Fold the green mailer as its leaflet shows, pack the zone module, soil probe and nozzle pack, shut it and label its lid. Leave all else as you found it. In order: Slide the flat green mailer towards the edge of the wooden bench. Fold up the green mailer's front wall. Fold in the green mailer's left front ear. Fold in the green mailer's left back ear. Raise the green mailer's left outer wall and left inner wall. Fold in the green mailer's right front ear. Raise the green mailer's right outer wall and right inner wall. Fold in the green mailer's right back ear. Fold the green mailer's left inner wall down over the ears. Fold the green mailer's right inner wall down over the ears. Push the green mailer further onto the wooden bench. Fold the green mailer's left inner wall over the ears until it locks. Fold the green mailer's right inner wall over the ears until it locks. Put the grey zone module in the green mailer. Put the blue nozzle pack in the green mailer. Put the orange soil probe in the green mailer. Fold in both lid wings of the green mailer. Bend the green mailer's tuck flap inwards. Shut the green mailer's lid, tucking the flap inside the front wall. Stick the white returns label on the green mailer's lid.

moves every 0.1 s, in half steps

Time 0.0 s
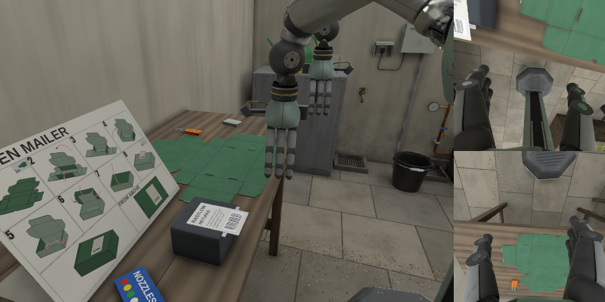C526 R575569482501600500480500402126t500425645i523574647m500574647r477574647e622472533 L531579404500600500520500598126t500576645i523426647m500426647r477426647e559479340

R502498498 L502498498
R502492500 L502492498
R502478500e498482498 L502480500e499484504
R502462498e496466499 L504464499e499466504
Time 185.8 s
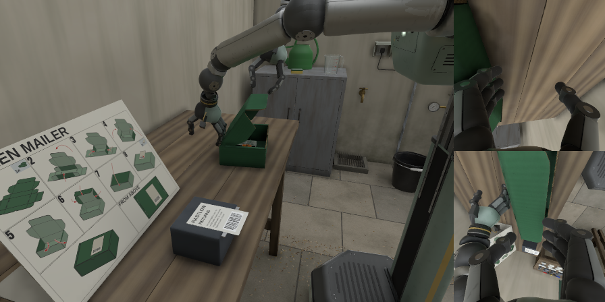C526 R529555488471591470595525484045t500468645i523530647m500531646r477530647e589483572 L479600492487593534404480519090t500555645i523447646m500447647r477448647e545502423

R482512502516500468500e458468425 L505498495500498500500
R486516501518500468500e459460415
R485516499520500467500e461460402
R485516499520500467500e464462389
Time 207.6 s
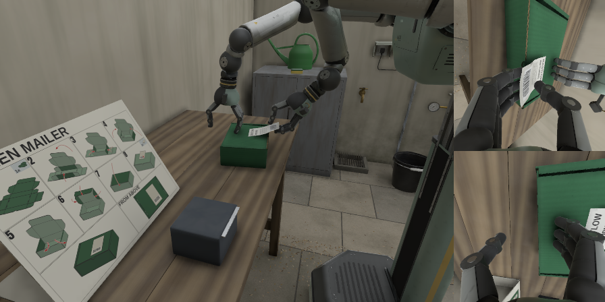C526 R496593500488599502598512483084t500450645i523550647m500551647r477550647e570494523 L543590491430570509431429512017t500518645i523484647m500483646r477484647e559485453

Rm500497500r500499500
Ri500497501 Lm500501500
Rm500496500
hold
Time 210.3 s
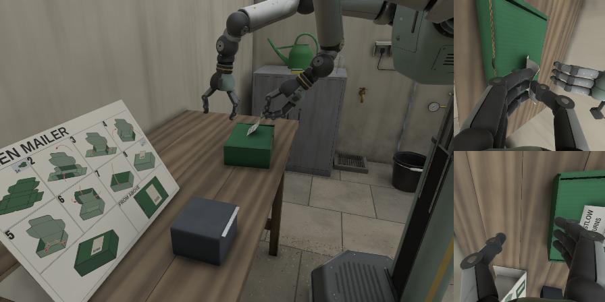C526 R492581503486599502597514482082t500449645i523549647m500549647r477550647e570487525 L535578492430571509430429513000t500509645i523498646m500495647r477497646e559472448

L460476506
L458486507
L457498507
L466504505e483518479
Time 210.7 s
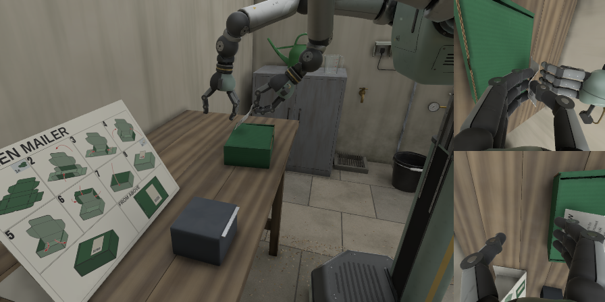C526 R492581503486599502597514482082t500449645i523549647m500549647r477550647e570487525 L526575494430571509430429513000t500509645i523498646m500495648r477497646e556470442

L486504501
hold
hold
hold
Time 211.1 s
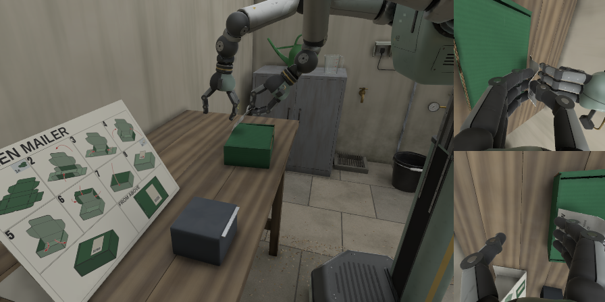C526 R492581503486599502597514482082t500449645i523549647m500549647r477550647e570487525 L524576494430571509430429513000t500509645i523498646m500495648r477497646e555472441

hold
L502498500
L504498499
hold
hold
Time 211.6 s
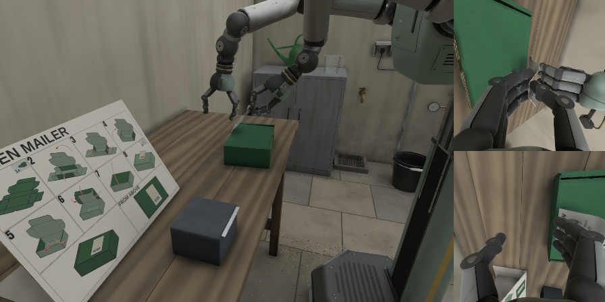C526 R492581503486599502597514482082t500449645i523549647m500549647r477550647e570487525 L524576495430571509430429513000t500509645i523498646m500495648r477497646e555472441

hold
L518504496498500500500
L530512496494502501500
L526518499
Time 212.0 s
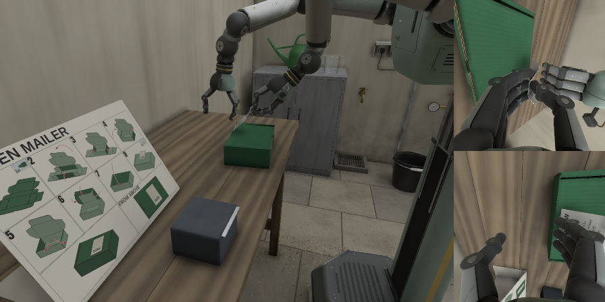C526 R492581503486599502597514482082t500449645i523549647m500549647r477550647e570487525 L527577494430571508431429515000t500509645i523498646m500495648r477497646e556473443

L514522499
L510526498
L509528496
L513526495
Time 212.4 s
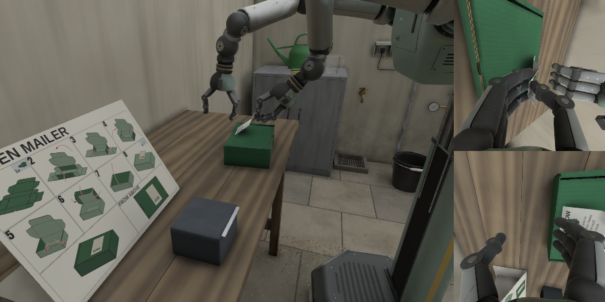C526 R492581503486599502597514482082t500449645i523549647m500549647r477550647e570487525 L529583494430571508431429515000t500509645i523498646m500495648r477497646e556477446

R508498498 L518524496
R519498494500502500500 L520524496
R529500492500506500500 L516524497
R531506491500506500500 L514526497
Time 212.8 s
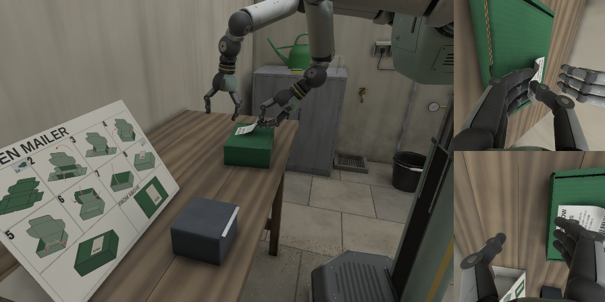C526 R495581502486599502597514480082t500449645i523549647m500549647r477550647e571485528 L532589493430571508431429515000t500509645i523498646m500495648r477497646e556482449

R527514492500504500500 L510524498
R523524493500504500500 L505512497
R517530494 L503502497
R509520496
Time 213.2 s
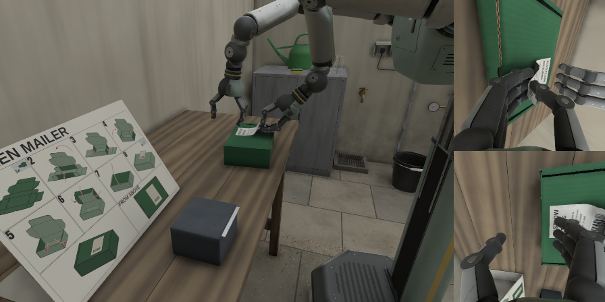C526 R499586500486599503596514478082t500449645i523549647m500549647r477550647e571487531 L534592493430571508431429515000t500509645i523498646m500495648r477497646e557485450

hold
R504498499
hold
hold
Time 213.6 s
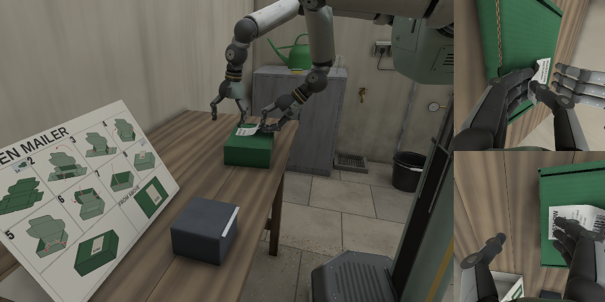C526 R499587500486599503597514478082t500449645i523549647m500549647r477550647e571487531 L534592493430571508431429515000t500509645i523498646m500495648r477497646e557485450

hold
hold
L500498498m500506497
hold
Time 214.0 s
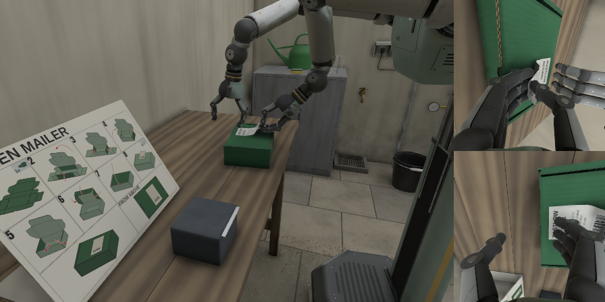C526 R499587500486599503597514478082t500449645i523549647m500549647r477550647e571487531 L533592493430571508431429515000t500509645i523498646m500495648r477497646e556485450

hold
hold
R500514500499500494500 Lt500491497i500503499m500509496r500504499
R498530502498500490500 Lt500483491i500508496m500514493r500508496
